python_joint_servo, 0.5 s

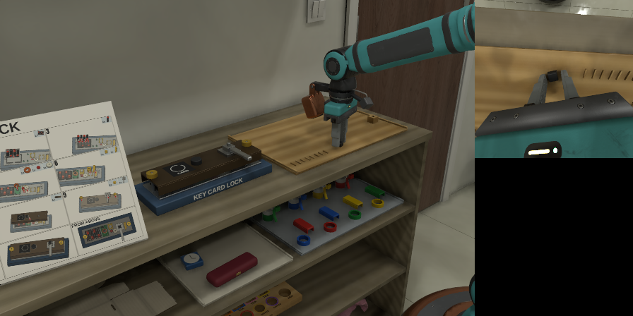R joints 15 -5 117 0 68 -13, 563 -132 26, 0 0 -100, 3 100 0, 29. Base. Camera 32 1051 592, 54 -72 -43, -81 -59 -4
arm.servo_j([0.257, -0.089, 2.046, 0.001, 1.183, -0.230])
arm.gripper.move(0.029)
base.move(0.000, 0.000, 0.000)

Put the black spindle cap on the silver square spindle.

arm.servo_j([0.258, -0.087, 2.049, 0.001, 1.180, -0.234])
arm.gripper.move(0.008)
